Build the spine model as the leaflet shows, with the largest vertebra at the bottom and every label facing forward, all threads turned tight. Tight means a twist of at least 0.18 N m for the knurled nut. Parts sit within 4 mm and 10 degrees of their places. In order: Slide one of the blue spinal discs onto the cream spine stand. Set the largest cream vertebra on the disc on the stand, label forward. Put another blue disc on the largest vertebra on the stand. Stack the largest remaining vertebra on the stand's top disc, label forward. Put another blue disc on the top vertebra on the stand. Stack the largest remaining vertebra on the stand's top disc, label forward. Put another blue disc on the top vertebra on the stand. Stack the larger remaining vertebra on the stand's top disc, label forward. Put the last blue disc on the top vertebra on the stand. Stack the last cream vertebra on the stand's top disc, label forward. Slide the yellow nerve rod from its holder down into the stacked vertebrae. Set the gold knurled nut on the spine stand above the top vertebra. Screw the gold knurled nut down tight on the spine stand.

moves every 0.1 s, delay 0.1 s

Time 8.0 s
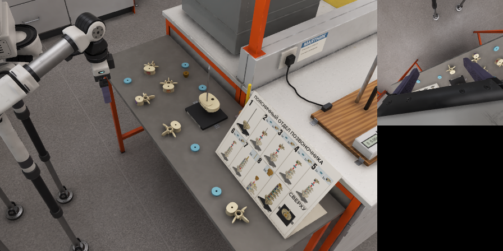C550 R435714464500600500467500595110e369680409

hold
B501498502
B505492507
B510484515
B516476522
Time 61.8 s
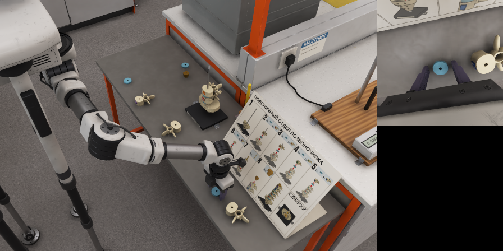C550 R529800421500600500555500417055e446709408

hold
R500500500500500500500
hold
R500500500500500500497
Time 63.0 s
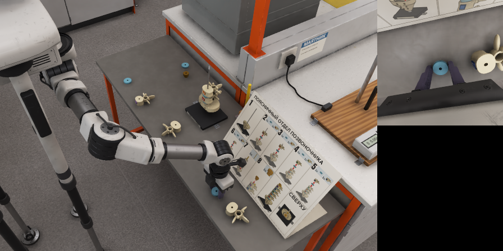C550 R529800421500600500555500416040e446709408

hold
R500500500500500500497
hold
R500500500500500500497
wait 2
R500486501
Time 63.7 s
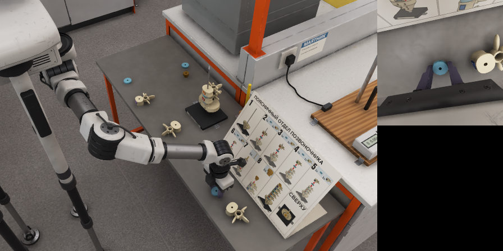C550 R529800421500600500555500416036e446709408

R499471504
R498460513
R496457524
R495458534
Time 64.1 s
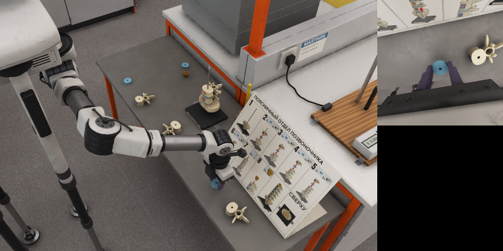C550 R528787425500600500555500416036e445703407

R494461539
R493464541
R494464541500501500500
R494465541
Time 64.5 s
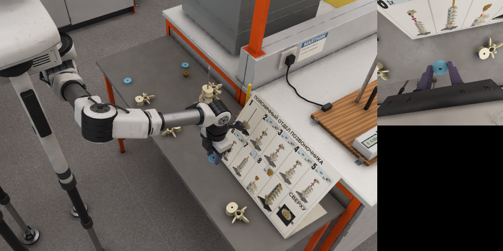C550 R525769443500600499554500416036e444689410

R493464542
R493464542
R494464541e507486510
R493465541e509498507
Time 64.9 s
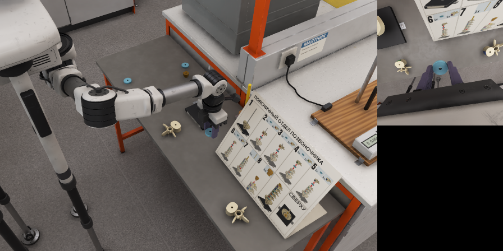C550 R522754460500600499554499416036e447680414

R493465541e510496509
R493466543e513497511
R493468544e516499513
R493473547501501500500
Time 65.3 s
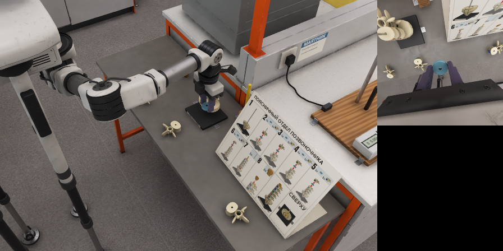C550 R519741476500600499554499416036e450679417

R493476549e520497520
R492479550e524502523
R491484552e524501525
R491489552
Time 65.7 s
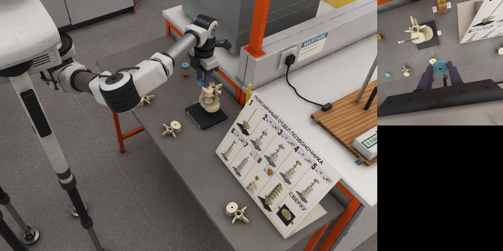C550 R516731496500600500553500415036e458679425

R492493551
R493497542
R495499531
R498500516
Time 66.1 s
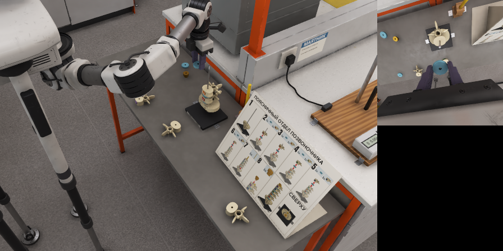C550 R512729515500600500553500415036e466677437

hold
R500500500
hold
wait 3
R514501500500500501496
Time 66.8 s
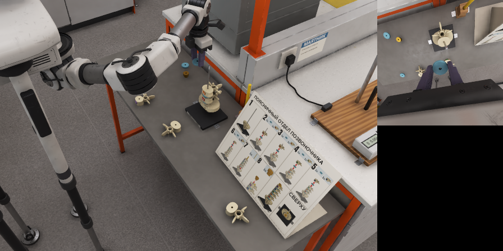C550 R512729518500600500553500415036e468676440

R527502499500500501509
R529504499
R522505499500500499500
R512506500
